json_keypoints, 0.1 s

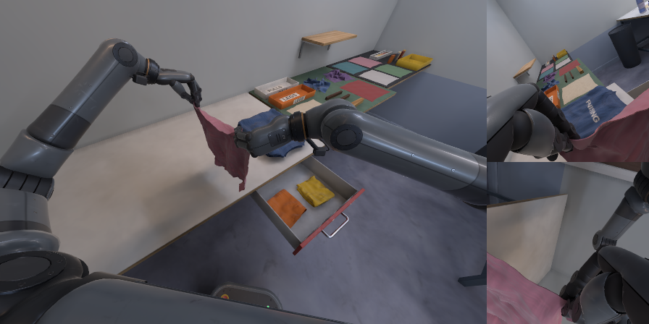R 471 63 1140, 62 68 -40, -76 64 -11, 0, tips 11 44 122, 24 48 124, 6 54 128, -13 48 121. L 623 255 1144, 10 -28 -96, -72 65 -26, 0, tips 12 -49 122, 24 -50 125, 6 -58 127, -13 -48 121. Base. Head 9 49. Camera 128 12 1437, 65 10 -75, 15 -99 0
{"right": {"points": [397.1, -17.9, 1188.7, 478.9, 56.8, 1141.5, 463.6, 69.5, 1139.4], "thumb": [11.5, 44.5, 122.4], "index": [23.6, 48.2, 124.2], "middle": [5.6, 54.2, 127.7], "ring": [-12.6, 47.6, 121.0]}, "left": {"points": [611.0, 288.0, 1258.7, 615.5, 261.3, 1141.3, 629.9, 248.4, 1146.5], "thumb": [11.6, -48.6, 122.5], "index": [23.7, -49.6, 124.7], "middle": [5.6, -58.1, 127.4], "ring": [-12.6, -48.0, 121.3]}, "base": [0.0, 0.0, 0.000], "head": [0.150, 0.849]}

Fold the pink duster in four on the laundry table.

{"right": {"points": [395.9, -18.0, 1187.9, 478.2, 56.7, 1141.5, 462.9, 69.4, 1139.2], "thumb": [23.1, 79.8, 101.9], "index": [21.7, 26.7, 112.7], "middle": [5.6, 35.5, 117.6], "ring": [-13.1, 48.3, 121.0]}, "left": {"points": [610.8, 287.6, 1258.9, 615.3, 261.0, 1141.6, 629.7, 248.0, 1146.8], "thumb": [22.7, -84.3, 102.1], "index": [22.0, -27.4, 112.8], "middle": [5.6, -38.6, 117.5], "ring": [-12.2, -48.5, 121.3]}, "base": [-0.2, 0.0, 0.000]}
